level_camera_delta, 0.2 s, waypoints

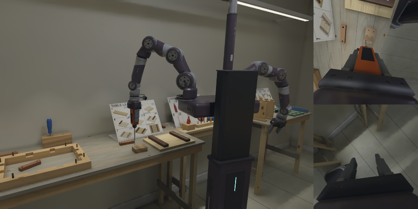R 920 517 1588, -4 88 47, 100 0 7, 55. L -139 371 1350, 1 100 1, 55 0 -84, 46. Base. Camera 1414, 0 20 98, 100 -2 0

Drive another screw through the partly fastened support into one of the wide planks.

R500500500 L508481508500500500490 B500500500
